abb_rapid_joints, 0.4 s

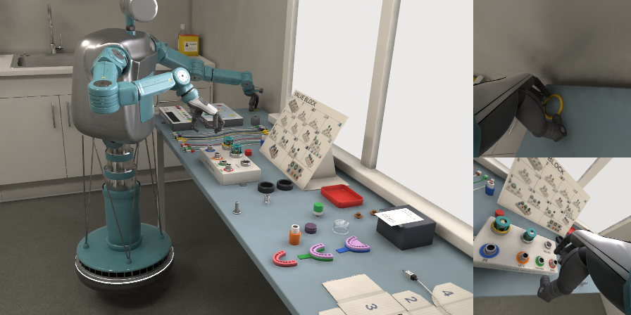R joints 57 76 -50 132 53 -74 55, 450 -310 164, 0 0 -100, 100 0 0, 35, tips 15 12 111, 15 82 112, 6 44 74. L joints 56 43 -31 38 16 -66 71, 552 637 -4, 1 0 -100, -21 -98 -1, 28, tips 16 -18 107, 16 -77 107, 6 -44 67. Torso joints 285. Base. Camera 731 -1967 716, -9 93 -36, 99 11 3
T_ROB_R: MoveAbsJ [57.2,75.9,-50.2,132.2,53.2,-73.6,55.4], vmax, fine, tool0;
T_ROB_R: g_MoveTo 35.2;
T_ROB_R: Set_thumb [15.2,12.4,110.9];
T_ROB_R: Set_index [15.3,81.6,111.7];
T_ROB_R: Set_middle [6.0,43.6,73.9];
T_ROB_L: MoveAbsJ [56.0,42.7,-30.8,38.5,16.0,-65.8,70.7], vmax, fine, tool0;
T_ROB_L: g_MoveTo 27.7;
T_ROB_L: Set_thumb [16.1,-17.6,106.6];
T_ROB_L: Set_index [16.5,-76.9,107.2];
T_ROB_L: Set_middle [6.3,-43.7,66.8];
Set_torso [284.6];
Set_base [0.0,0.0,0.0];

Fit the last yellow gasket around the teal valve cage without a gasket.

T_ROB_R: g_MoveTo 34.8;
T_ROB_R: Set_thumb [14.9,12.6,110.6];
T_ROB_R: Set_index [15.3,81.6,111.8];
T_ROB_R: Set_middle [6.1,43.8,73.4];
T_ROB_L: MoveAbsJ [55.3,43.7,-30.4,41.3,16.4,-67.7,70.8], vmax, fine, tool0;
T_ROB_L: g_MoveTo 12.7;
T_ROB_L: Set_thumb [16.3,-20.6,106.4];
T_ROB_L: Set_index [17.0,-73.0,106.4];
T_ROB_L: Set_middle [6.3,-44.7,63.9];
Set_base [0.0,-0.3,0.0];
